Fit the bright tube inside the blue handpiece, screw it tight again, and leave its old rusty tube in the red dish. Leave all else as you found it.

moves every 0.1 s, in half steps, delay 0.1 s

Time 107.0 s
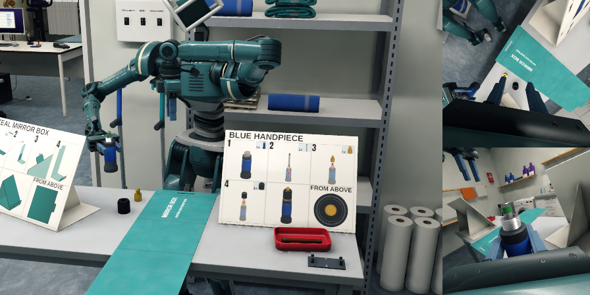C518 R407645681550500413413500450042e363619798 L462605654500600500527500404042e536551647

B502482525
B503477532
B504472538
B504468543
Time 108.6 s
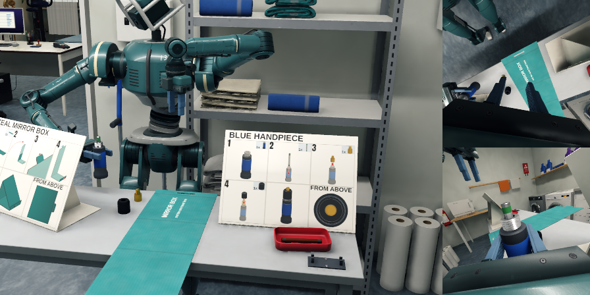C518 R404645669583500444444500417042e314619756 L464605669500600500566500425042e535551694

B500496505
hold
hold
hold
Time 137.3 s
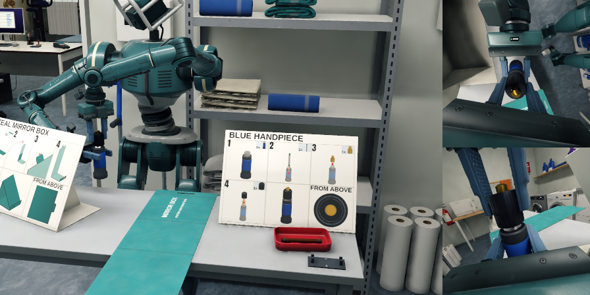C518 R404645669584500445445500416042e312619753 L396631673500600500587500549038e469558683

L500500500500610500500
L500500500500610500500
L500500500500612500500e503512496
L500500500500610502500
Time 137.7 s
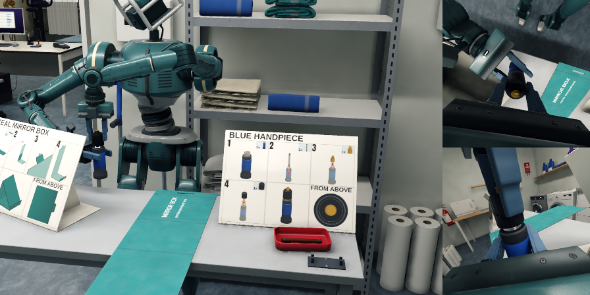C518 R404645669584500445445501416042e312619753 L396631673500600500598500481038e469561682

L500500500500610502500
L500500500500610500500
L500500500500612500500
L498500500500610500500
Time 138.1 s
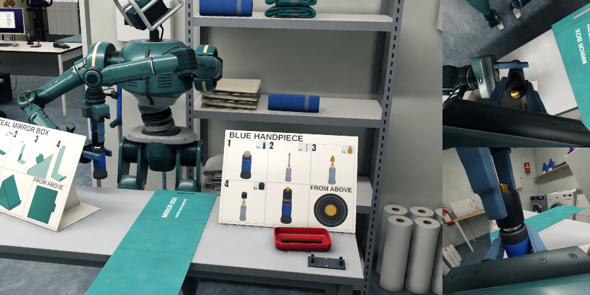C518 R403645669584500445445501416042e312619753 L396631673500600500545500411038e470565680

L500500500500610502500
L500500502500610502500
L500500502500610500500
L498500502500612500500
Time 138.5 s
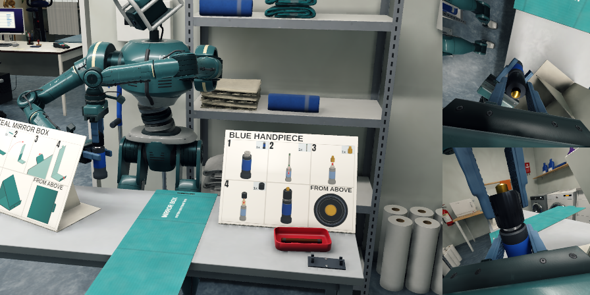C518 R404645669584500445445500416042e312619753 L396631673500600500477500403038e471568680

L498500502502612500500
L498500502502612500500
L500500502500610500500e498502500
L499500504500610500500
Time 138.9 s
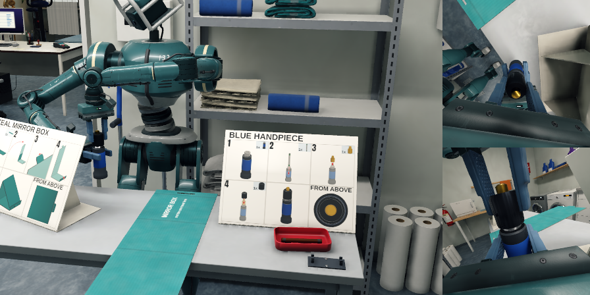C518 R404645669584500445445501416042e312619754 L396631673500600500414500450038e471570679

L500500502500612500500
L500500502502612500500
L500500502502610500500
L502500502500610500500
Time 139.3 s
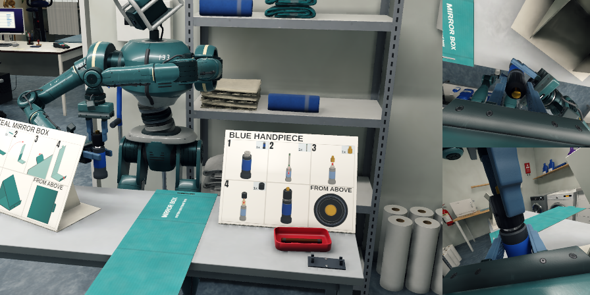C518 R404645669584500445445500416042e312619754 L396631673500600500404500528038e471572679

L502500502500610500500
L502500502500604498500
L502500502500566498500
hold
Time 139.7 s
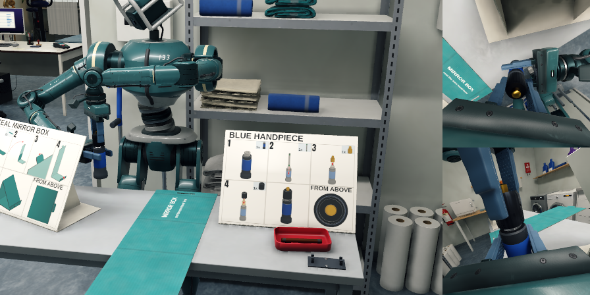C518 R404645669584500445445500416042e312619753 L396631673499600500457500590038e471574679

hold
hold
L502500500500500498514
hold
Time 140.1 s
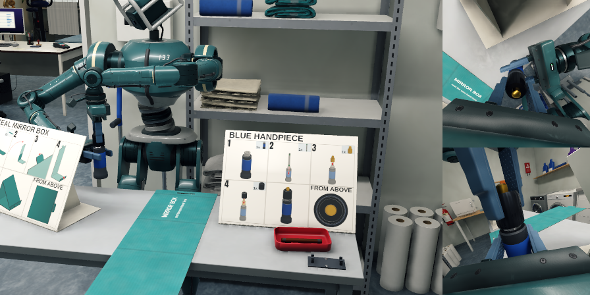C518 R404645669584500445445500416042e312619753 L396631673499600500461500592038e471574679

hold
hold
L500500502500476500500
L500500502500434500500
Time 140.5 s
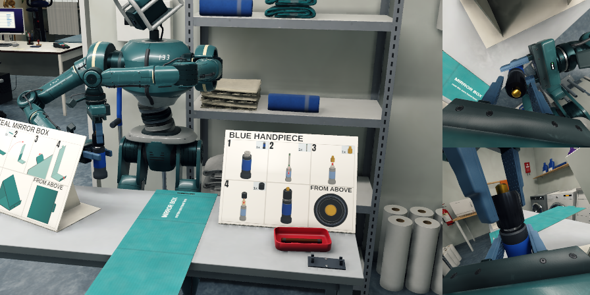C518 R404645669584500445445500416042e312619753 L396631673500600500460500592052e471574679

L500500500500402500500
L500500500500390500500
L500498500500390500500
L500498500500390500500e500484502
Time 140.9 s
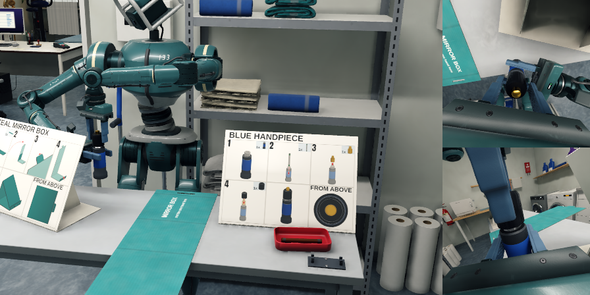C518 R404645669584500445445500416042e312619753 L396631673500600500410500544052e471573679

L500500500500390500500
L500500502500390500500
L500500500500390500500
L500498500500388500500
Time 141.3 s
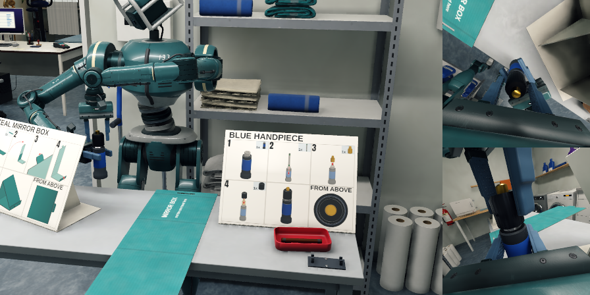C518 R404645669584500445445500416042e312619753 L396631673500600500410500457052e471570679

L500500500500390498500
L500500502500390498500
L500500500500390500500
L500498500498390500500
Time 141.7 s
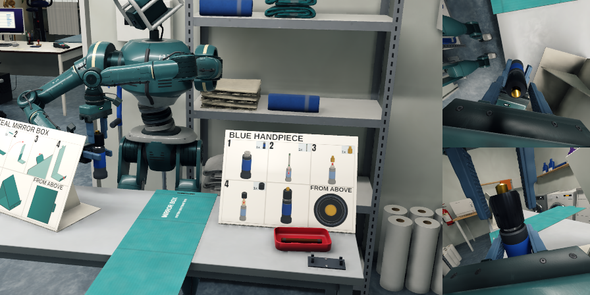C518 R404645669584500445445500416042e312619753 L396631673500600500459500409052e470569680

L502498500500390500500
L500500502500390500500e497480506
L500500500500390500500
L500500500500390498500
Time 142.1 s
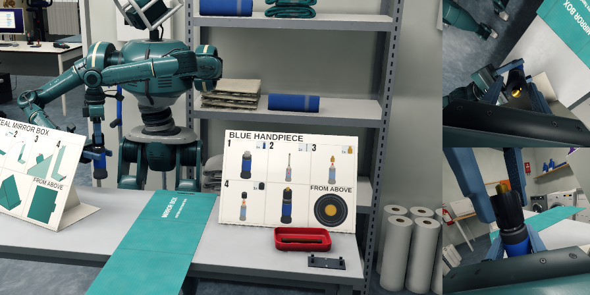C518 R404645669584500445445500416042e312619753 L396631673500600500546500411052e470565681

L500498500500390498500
L500498500500390500500
L500500500498390500500
L502500502500390500500
